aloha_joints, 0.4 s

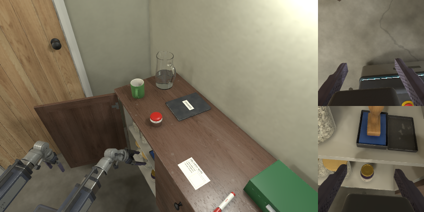R joints 8 35 37 -30 -57 47, 634 -349 481, 49 -49 -72, -71 -70 0, 80. L joints 0 2 8 0 -90 0, 460 169 415, 0 0 -100, 0 -100 0, 80. Torso joints 164. Camera 18 -635 1567, 70 19 -69, 26 -97 0
[-0.002, 0.002, 0.008, -0.001, -1.572, 0.002, 1.00, 0.132, 0.035, 0.037, -0.528, -0.991, 0.819, 1.00, 0.164]

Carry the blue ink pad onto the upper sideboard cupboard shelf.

[-0.001, 0.002, 0.008, -0.001, -1.571, 0.001, 1.00, 0.094, 0.024, 0.026, -0.546, -1.013, 0.856, 1.00, 0.164]
